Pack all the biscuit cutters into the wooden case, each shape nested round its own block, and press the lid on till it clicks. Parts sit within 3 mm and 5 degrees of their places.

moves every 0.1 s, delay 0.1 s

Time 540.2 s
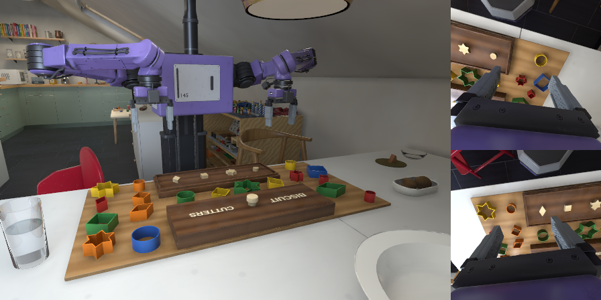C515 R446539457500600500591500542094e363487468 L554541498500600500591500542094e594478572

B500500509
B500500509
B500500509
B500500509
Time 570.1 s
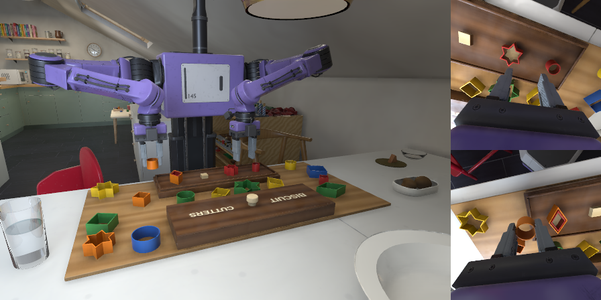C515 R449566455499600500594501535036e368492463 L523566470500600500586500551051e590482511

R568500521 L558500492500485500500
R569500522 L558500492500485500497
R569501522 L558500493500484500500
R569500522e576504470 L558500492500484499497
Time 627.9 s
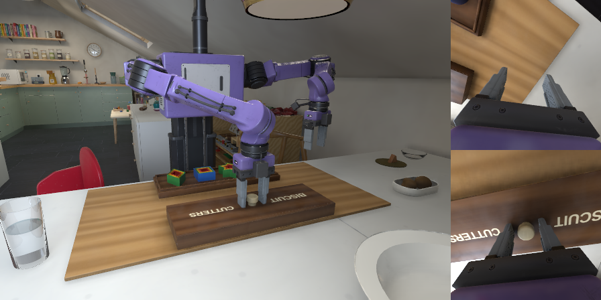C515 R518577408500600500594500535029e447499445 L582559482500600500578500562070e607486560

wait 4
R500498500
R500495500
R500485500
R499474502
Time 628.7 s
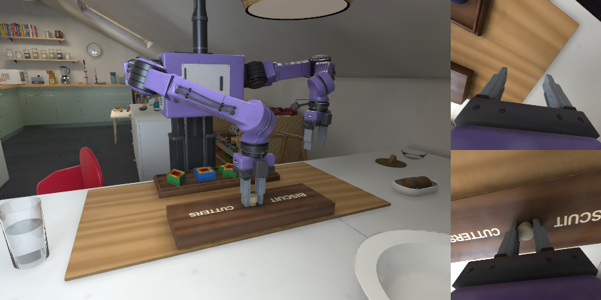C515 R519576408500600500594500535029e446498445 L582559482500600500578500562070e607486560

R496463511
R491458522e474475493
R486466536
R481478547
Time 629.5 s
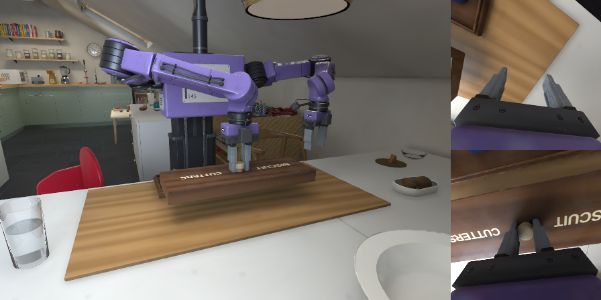C515 R510561430500600500594500535029e430487441 L582559482500600500578500562070e607486560

R479500554
R481500548
R485501539
R488501531
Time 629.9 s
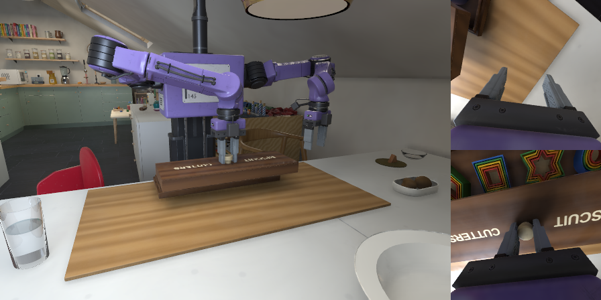C515 R502561449500600500594500535029e421485441 L582559482500600500578500562070e607486560

R493501519
hold
hold
hold
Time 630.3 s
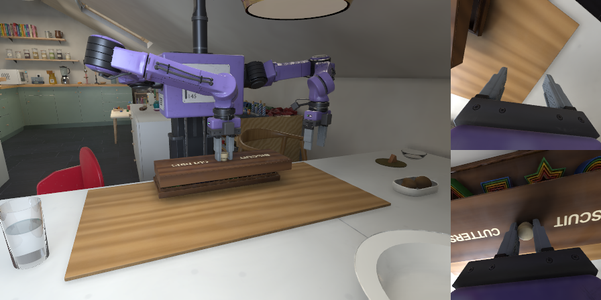C515 R500562454500600500594500535029e420485441 L582559482500600500578500562070e607486560

hold
R495499513
R491500525
R488500534
R487501535
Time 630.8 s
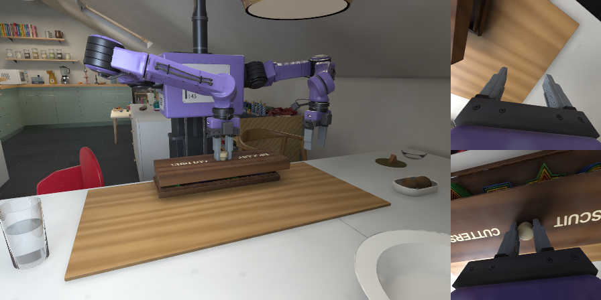C515 R498562459500600500594500535029e419485441 L582559482500600500578500562070e607486560

R490505528e497507499
R493511519e498510498
R496515510e500512498
R498517505501500500500e503509499
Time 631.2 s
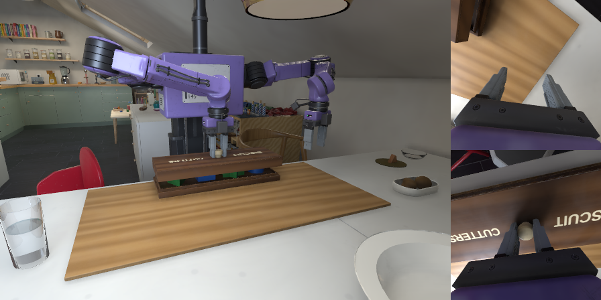C515 R495564467500600500594500535029e419487441 L582559482500600500578500562070e607486560

R499516502
R500514501
R500511500
R500509500
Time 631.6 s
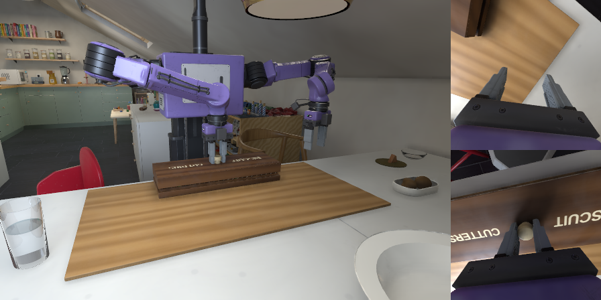C515 R495570468500600501594500535029e420490440 L582559482500600500578500562070e607486560

R500508500
R500508500
R500509500
R500512500
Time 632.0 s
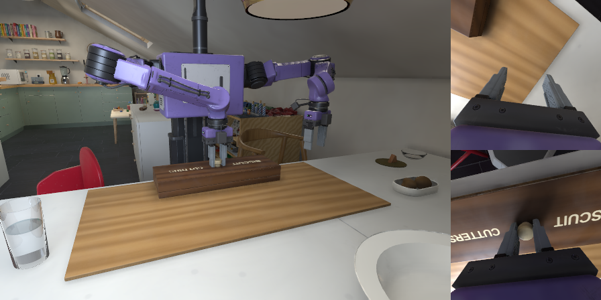C515 R495572468500600501594500535029e420490440 L582559482500600499578500562070e607486560

hold
hold
hold
R500510501
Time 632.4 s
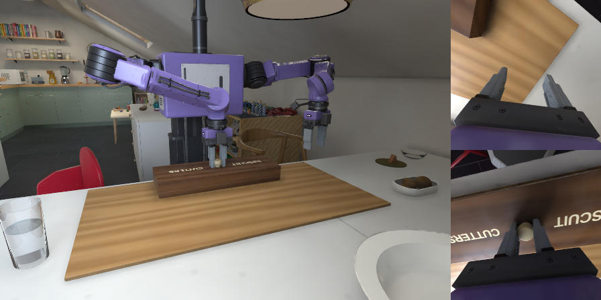C515 R495572468500600500594500535029e420491440 L582559482500600499578500562070e607486560

hold
hold
R500511501
R500512501
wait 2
R500505501
R500499501
R500498501
hold
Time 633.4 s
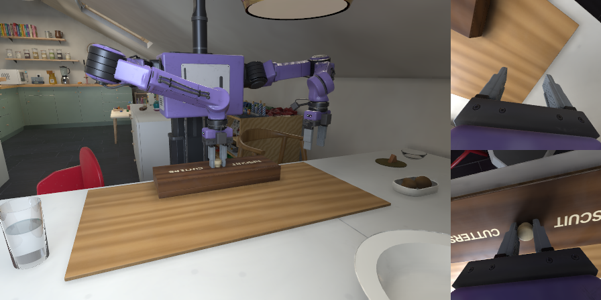C515 R495572468500600500594500535029e420490440 L582559482500600500578500562070e607486560

hold
hold
hold
R500499501500499500540
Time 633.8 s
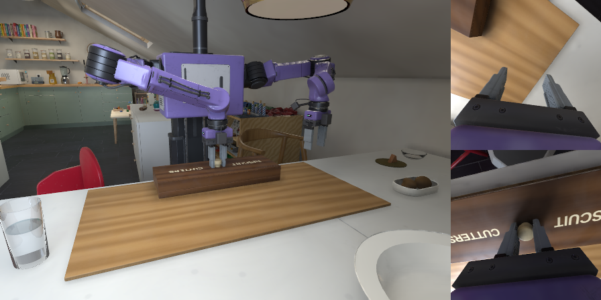C515 R495572468500600500594500535029e420490440 L582559482500600500578500562070e607486560

R500499501500499500540
R500494501500499500540
R499488500500500500533
R499473499
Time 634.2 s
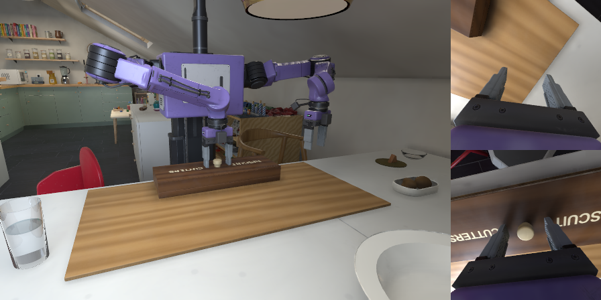C515 R495571468500600500593500536094e420489440 L582559482500600500578500562070e607486560

R497458498
R490448496
R481444493e469474508
R470449490e459479511
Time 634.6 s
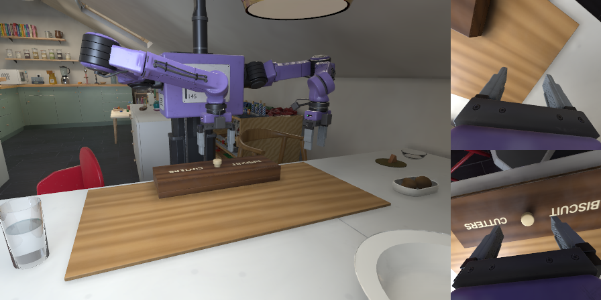C515 R492555467500600500593500536094e414481442 L582559482500600500578500562070e607486560

R463458487
R464471487
R470483489
R481492494
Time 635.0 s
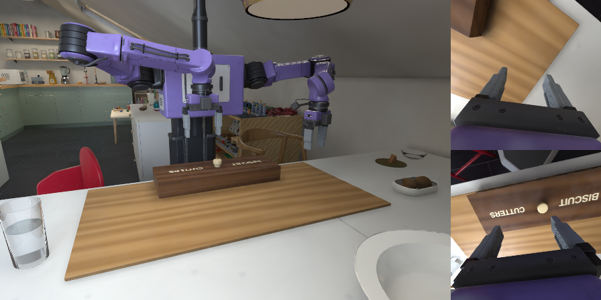C515 R481543463501600500593499536094e399477446 L582559482500600500578500562070e607486560

hold
hold
hold
hold
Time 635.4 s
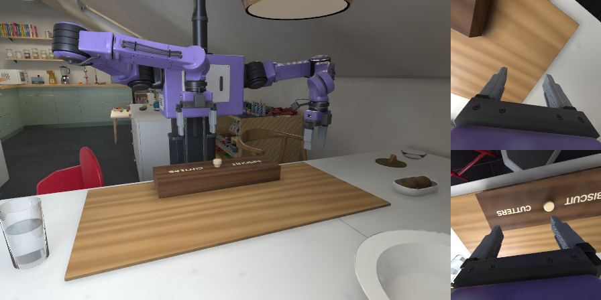C515 R479542462500600500593500536094e396476447 L582559482500600500578500562070e607486560

hold
hold
hold
hold
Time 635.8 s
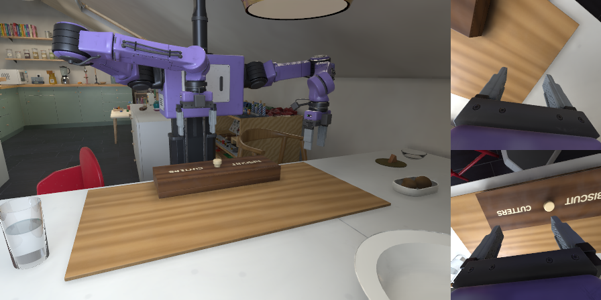C515 R479542462500600500593500536094e397476447 L582559482500600500578500562070e607486560

hold
hold
hold
hold
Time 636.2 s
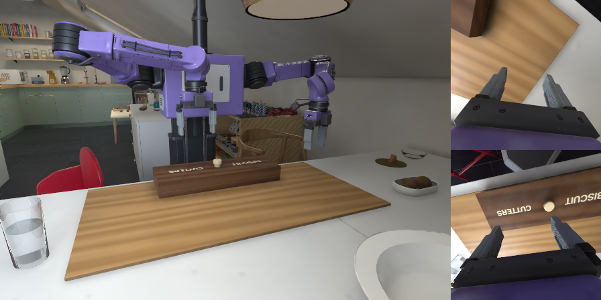C515 R479542462500600500593500536094e397476447 L582559482500600500578500562070e607486560

done
